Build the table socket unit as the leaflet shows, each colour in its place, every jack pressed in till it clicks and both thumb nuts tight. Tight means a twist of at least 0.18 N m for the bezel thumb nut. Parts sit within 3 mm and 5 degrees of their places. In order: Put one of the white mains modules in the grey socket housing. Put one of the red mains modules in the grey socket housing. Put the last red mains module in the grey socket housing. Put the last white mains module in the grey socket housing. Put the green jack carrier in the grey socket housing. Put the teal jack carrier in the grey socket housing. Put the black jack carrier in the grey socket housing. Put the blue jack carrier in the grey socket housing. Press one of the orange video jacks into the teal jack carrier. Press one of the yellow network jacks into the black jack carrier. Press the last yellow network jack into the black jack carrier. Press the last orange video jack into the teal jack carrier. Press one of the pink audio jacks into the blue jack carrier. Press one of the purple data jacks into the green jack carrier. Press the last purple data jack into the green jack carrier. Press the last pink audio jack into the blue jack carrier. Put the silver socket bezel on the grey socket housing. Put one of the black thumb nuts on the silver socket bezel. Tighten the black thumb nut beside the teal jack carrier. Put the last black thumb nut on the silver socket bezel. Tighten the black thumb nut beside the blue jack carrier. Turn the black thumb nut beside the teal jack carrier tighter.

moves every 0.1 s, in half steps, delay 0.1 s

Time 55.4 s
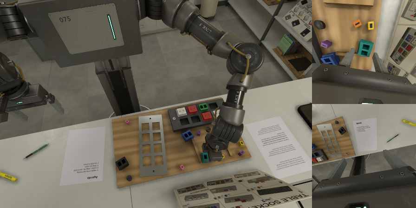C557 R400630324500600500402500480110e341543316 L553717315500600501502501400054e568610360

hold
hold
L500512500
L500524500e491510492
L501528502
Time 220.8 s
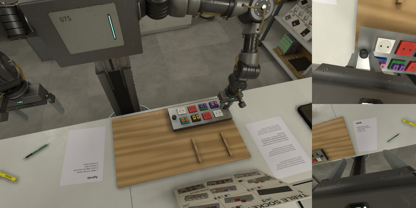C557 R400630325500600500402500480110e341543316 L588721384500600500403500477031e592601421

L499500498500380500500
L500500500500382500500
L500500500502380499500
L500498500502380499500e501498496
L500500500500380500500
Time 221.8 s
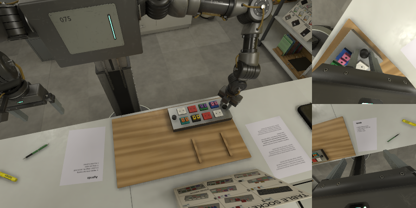C557 R400629325500600500402500480110e341543316 L588721384500600500582500443031e592602422

L500500500500378500500
L500500500500380500500e500498500
L499500498500380500500
L497500499500380500500
L498500501500380500500
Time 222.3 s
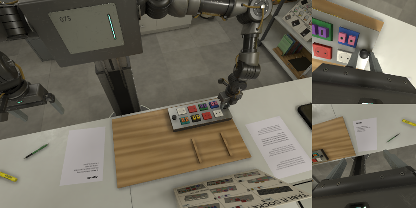C557 R400629325500600500402500480110e341543316 L588721384500600500593500537031e592602422

L501500502500378500500
L501498502500406500487
L500498500500454500500
L500500500500488500500
hold
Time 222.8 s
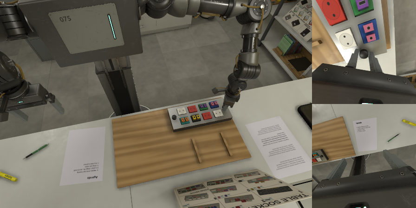C557 R400629325500600500402500480110e341543316 L588721385500600500532500595027e592603423

hold
hold
L500500500500528500500
L500500500500574500490e501494497
L500500500500606500500
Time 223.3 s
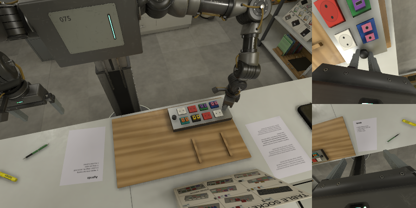C557 R400630325500600500402500480110e341543316 L588721385500600500553500585025e592603423

L500500500500618500500
L500500500500620500500
L500500500500620500500
L498500501500622500500
L497500499500622500500e501496489
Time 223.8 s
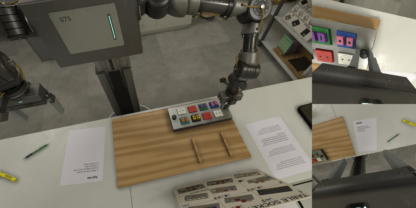C557 R400629325500600500402500480110e341543316 L588721385500600500600500503024e592602423

L497500499500620500500
L497500499500620500500
L497500499500620500500
L498500501500622500500
L498500501500620500500
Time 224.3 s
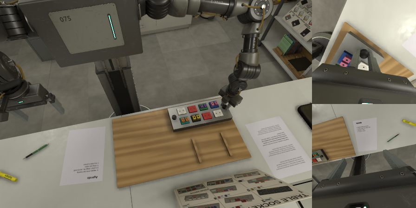C557 R400630325500600500402500480110e341543316 L588721384500600500538500407024e592601422

L498500501500620500500
L498500501500620500500
L496500501500620500500
L496500501500620500500e501496496
L496500501500620500500
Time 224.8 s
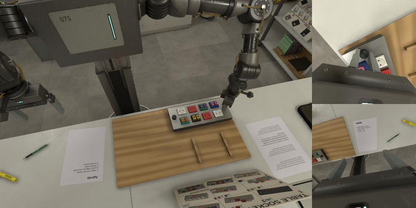C557 R400630325500600500402500480110e341543316 L588721384500600500444500417024e592601421

L498500501500622500500
L498500501500620500500
L498500501500620500500
L499500503500620500500e501496496
L499500503500618500500
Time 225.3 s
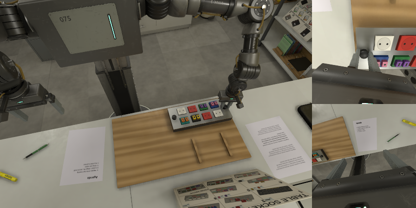C557 R400630325500600500402500480110e341543316 L588721384500600500401500513024e592601421

L499500503500620500500
L499500503500620500500
L499500503500620500500
L501500502500592500500
L500500500500546500500
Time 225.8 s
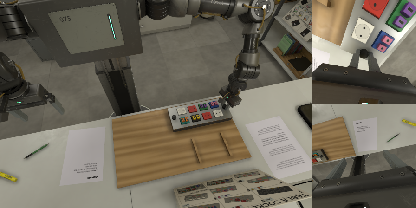C557 R400630325500600500402500480110e341543316 L588721384500600500465500594024e592600420

hold
L500500500500502500500
hold
hold
L500500500500500500514
L500500500500500500506
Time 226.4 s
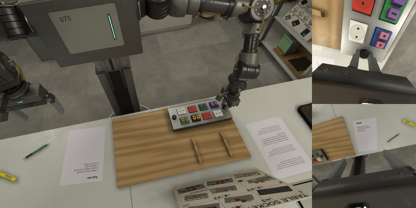C557 R400630325500600500402500480110e341543316 L587721384500600500476500597024e592600420

hold
hold
hold
hold
L500500500500474500500e501496496
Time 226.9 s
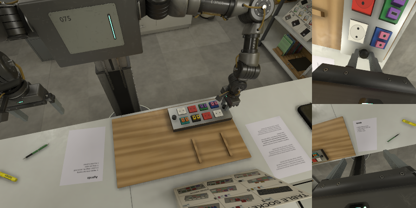C557 R400629325500600500402500480110e341543316 L588721384500600500476500597030e592600420

L500500500500426500500
L500500500500392500500
L499500503500380500500
L500500500500380500500
L500500500500380500500
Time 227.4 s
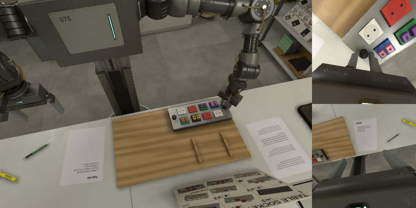C557 R400630325500600500402500480110e341543316 L587721385500600500414500552030e592601420

L500500500500380500500
L501498502502380499500e500500500
L500498500502380499500
L499500498500378500500
L498502501500378500500
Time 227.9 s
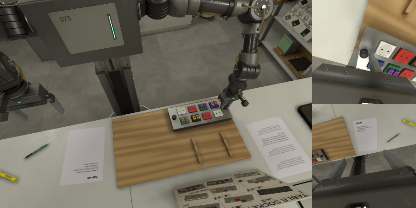C557 R400629325500600500402500480110e341543316 L588721384500600500409500458030e592601421

L500500500500380500500
L500498500500378500500e501496502
L500498500500380500500
L500500500500380500500
L501502502500378500500
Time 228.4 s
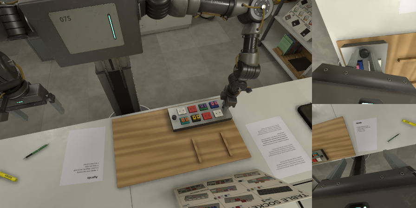C557 R400629325500600500402500480110e341543316 L587721384500600500508500400030e592602422

L500500500500380500500
L500498500500380500500
L498500501500380500500
L498500501500378500500
L497500499501380502500e501498496
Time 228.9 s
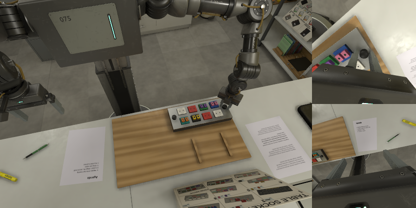C557 R400629325500600500402500480110e341543316 L588721385500600500593500463030e592602423

L500500500501380502500
L501500497500378500500
L501500502502380499500
L499498503500382500500
L500498500500380500500
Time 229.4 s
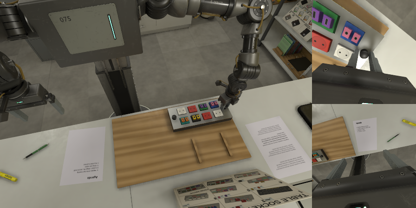C557 R400629325500600500402500480110e341543316 L588721384500600500575500566030e592603423

L500500500500404500487
L499500498500452500500
hold
L500500500
L500500500500526500500
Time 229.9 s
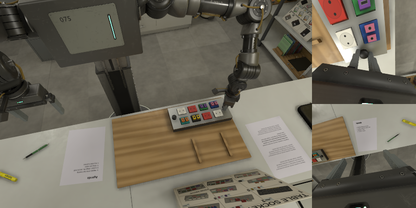C557 R400629325500600500402500480110e341543316 L587721384500600500530500595025e592603423

L500500500500570500500
L500500500500604500490
L500500500500614500500e501496496
L500500500500616500500
L500500500500614500500
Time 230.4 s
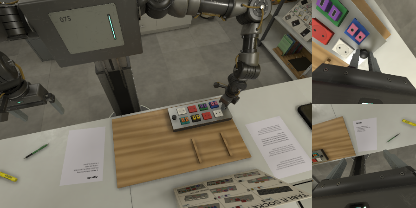C557 R400629325500600500402500480110e341543316 L588721385500600500587500549024e592602422

L499500498500614500500
L497500499500616500500
L497500499500614500500
L497500499500616500500e501494491
L497500499500604500500
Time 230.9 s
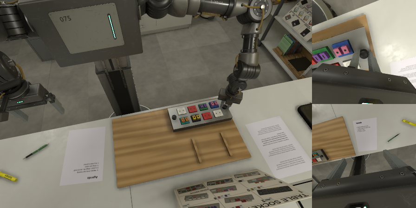C557 R400629325500600500402500480110e341543316 L588721385500600500591500459024e592602423

L497500499500586500500
L497500499500570500500
L498500501500566500500
L498500501500566500500
L496500501500566500500
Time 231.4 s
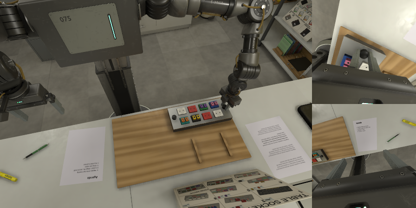C557 R400629325500600500402500480110e341543316 L588721384500600500536500407024e592601422

L496500501500566500500
L496500501500566500500
L496500501501566502500
L496500501503568501500
L496500501502568499500
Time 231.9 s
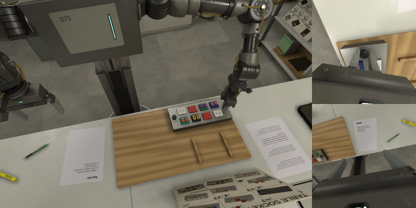C557 R400629325500600500402500480110e341543316 L588721384500600500471500404024e592602421

L498500501500568500500
L498500501500568500500
L498500501500568500500
L500500500500566500500e501496496
L500500500501568502500
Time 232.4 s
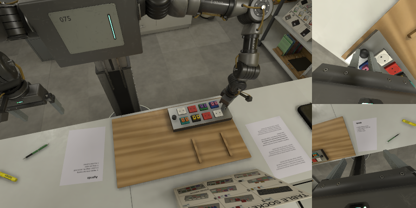C557 R400629325500600500402500480110e341543316 L588721385501600500426500433024e592602421

L500500500500568500500
L498500501500568500500
L498500501500568500500
L499500498500568500500
L499500498500568500500
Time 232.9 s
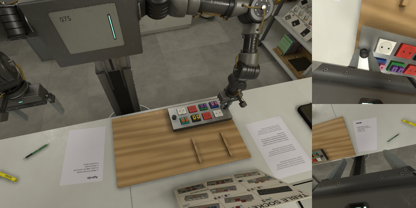C557 R400629325500600500402500480110e341543316 L588721385500600500400500492025e592601421

L497500499500568500500
L498500501500568500500
L498500501501568502500e501496496
L498500501501570502500
L497500499500568500500
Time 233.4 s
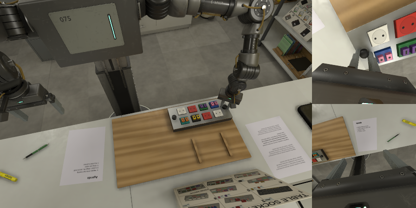C557 R400630325500600500402500480110e341543316 L588721385500600500414500551025e592601420

L498500501500554500500
L498500501500528500500
hold
hold
L498498501500502500514
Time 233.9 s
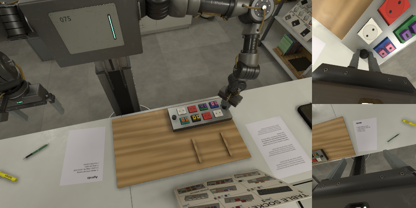C557 R400629325500600500402500480110e341543316 L588721384500600500432500573025e592601420

L498498501500502500506
hold
hold
hold
hold
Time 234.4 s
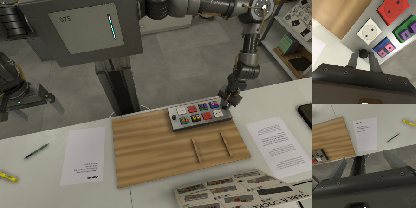C557 R400629325500600500402500480110e341543316 L587721384500600500433500574031e592600420

hold
L500486500
L498472501
L487456498500490500500
L468450493501476502500
L437464487500452500500
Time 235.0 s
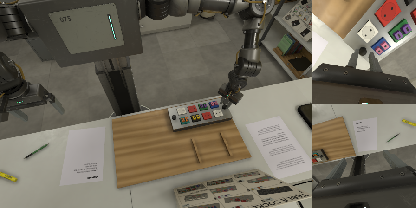C557 R400629325500600500402500480110e341543316 L584713384500600500427500568031e592597424

L407482479500430500500
L387496475500418500500e499514446
L378500474501410502500
L378500474500408500500
L379500476500408500500
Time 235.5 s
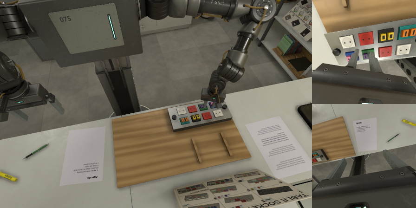C557 R400630325500600500402500480110e341543316 L556711378500600500400500502031e591602411

L381500477501412502500
L383500475501412502500
L385504476500412500500e449546374
L390508477500416500500
L405512480500428500500
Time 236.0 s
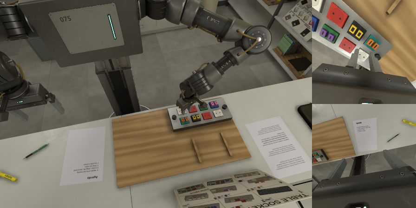C557 R400630325500600500402500480110e341543316 L525712372500600499428500430031e580614381

L432516486502448499500
L460516492500468500500
L485510499500486500500
hold
hold
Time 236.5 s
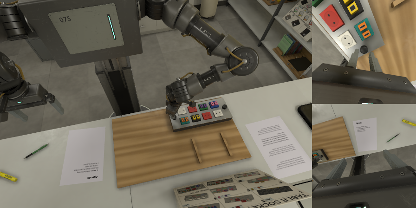C557 R400629325500600500402500480110e341543316 L516714370501600500449500414031e572620370

hold
L500510500
L500522500
L500528500
L500526500
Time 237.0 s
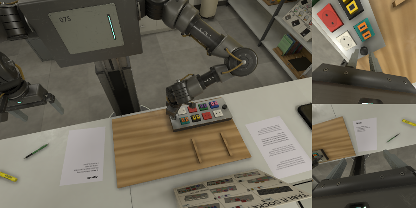C557 R400630325500600500402500480110e341543316 L516718370500600500449500414031e572622371

L500520500
L500512500500500500487
L500506500
hold
hold
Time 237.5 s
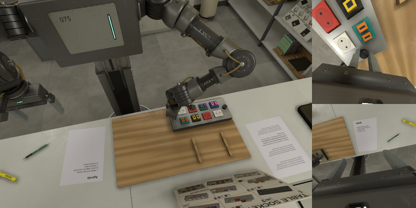C557 R400629325500600500402500480110e341543316 L516721370501600500449500414025e571624372

L500500500501504502500
L500500500501526502500
L500500500500550500490
L498500501500562500500e498494492
L498500501500564500500
L498500501500564500500
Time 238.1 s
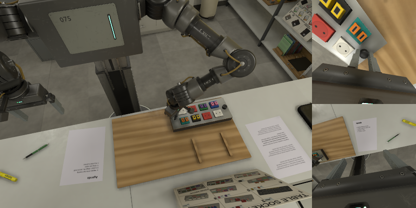C557 R400629325500600500402500480110e341543316 L516721370500600500423500437024e571623372

L500500500500564500500
L500500500500566500500
L500500500500566500500e500494494
L500500500500566500500
L500500500500566500500
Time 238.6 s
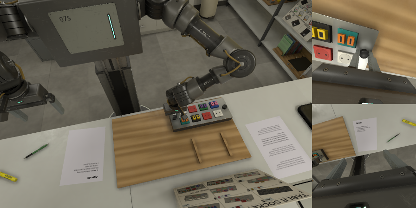C557 R400630325500600500402500480110e341543316 L516721370500600500401500489024e571622370

L500500500500566500500
L500500500500566500500e498496494
L500500500500566500500
L500500500500568500500
L500500500500568500500
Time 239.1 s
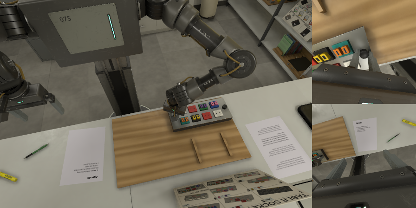C557 R400630325500600500402500480110e341543316 L516721370500600500408500540025e571621370

L501500502500568500500e498492492
L500500500500566500500
L498500501500566500500
L498500501500564500500
L498500501500566500500
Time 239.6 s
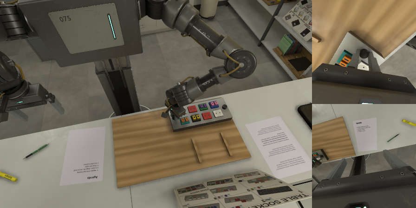C557 R400630325500600500402500480110e341543316 L516721370501600500451500587025e570620368

L498500501500566500500
L498500501500568500500
L500500500500566500500
L501500502502560499500e504506507
L501500502502540499500
